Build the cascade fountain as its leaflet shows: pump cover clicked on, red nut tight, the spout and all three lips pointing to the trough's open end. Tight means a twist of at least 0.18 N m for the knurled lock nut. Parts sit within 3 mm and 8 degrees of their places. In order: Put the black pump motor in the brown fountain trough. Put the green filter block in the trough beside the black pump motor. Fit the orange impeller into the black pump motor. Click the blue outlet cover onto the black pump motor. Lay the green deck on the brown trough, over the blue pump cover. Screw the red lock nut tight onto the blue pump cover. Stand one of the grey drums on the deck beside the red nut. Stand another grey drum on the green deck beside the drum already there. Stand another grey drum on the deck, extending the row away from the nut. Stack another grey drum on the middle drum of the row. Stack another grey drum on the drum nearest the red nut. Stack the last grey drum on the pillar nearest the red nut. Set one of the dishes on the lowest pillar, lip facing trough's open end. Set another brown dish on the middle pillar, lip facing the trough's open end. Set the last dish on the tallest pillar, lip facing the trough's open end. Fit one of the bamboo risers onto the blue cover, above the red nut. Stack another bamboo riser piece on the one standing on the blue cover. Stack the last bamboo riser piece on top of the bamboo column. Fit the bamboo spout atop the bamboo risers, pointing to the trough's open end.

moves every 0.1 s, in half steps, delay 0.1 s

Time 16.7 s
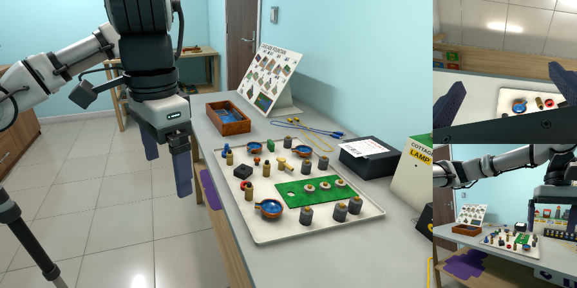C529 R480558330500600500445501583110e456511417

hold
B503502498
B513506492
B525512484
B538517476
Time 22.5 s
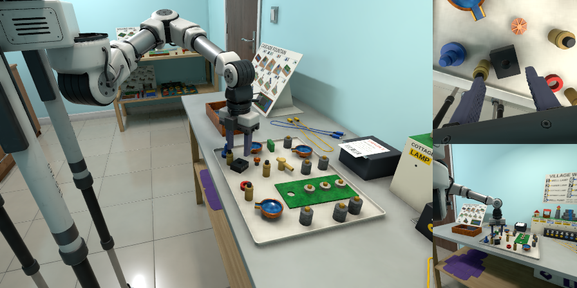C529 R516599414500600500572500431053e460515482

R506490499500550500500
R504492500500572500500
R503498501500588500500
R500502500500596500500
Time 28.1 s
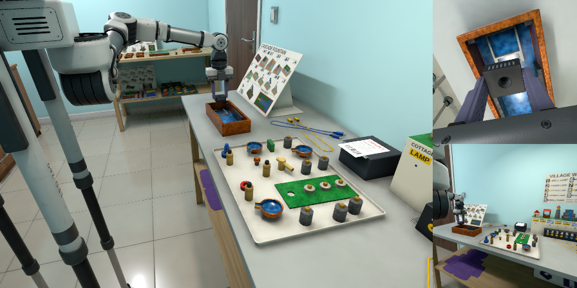C529 R504593525500600500597500525045e422517491

R499516521500496500500
hold
hold
hold
R501512502
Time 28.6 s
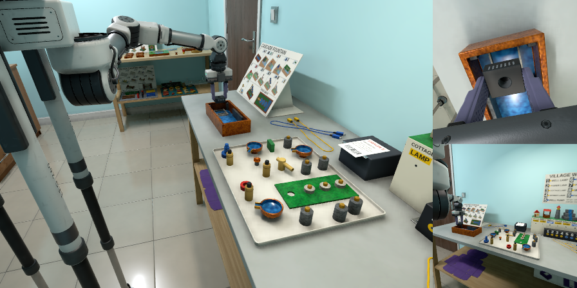C529 R504596528500600500596500527045e423519491

R503528505
R502540504500498500500
R501542502
R500536500
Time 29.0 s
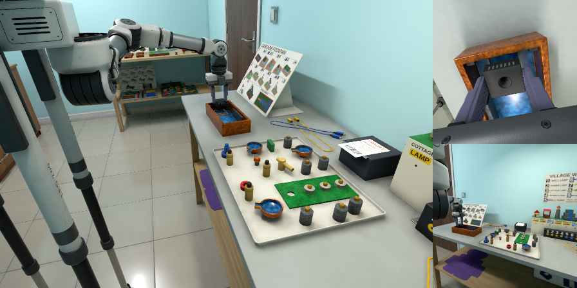C529 R504601529500600500596500528045e423522492

R500530500
R500520500
R500512500
R500510500
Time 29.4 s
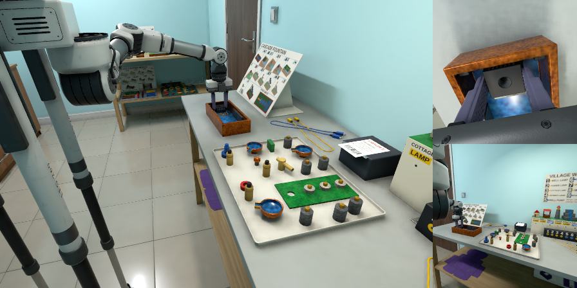C529 R504607529500600500596500528045e424525492

R500512500
R500512500
R500510500
R500506500
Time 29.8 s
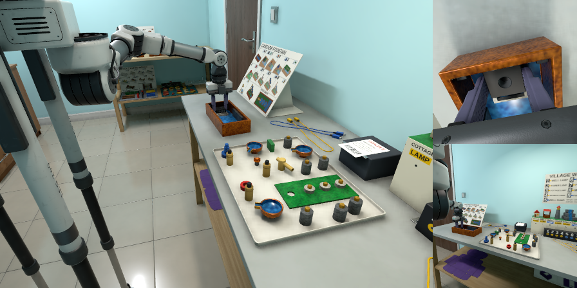C529 R504610529500600500596500528045e424527493

hold
hold
R500500500
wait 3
R500500500500500500510
R500500500500500500509
hold
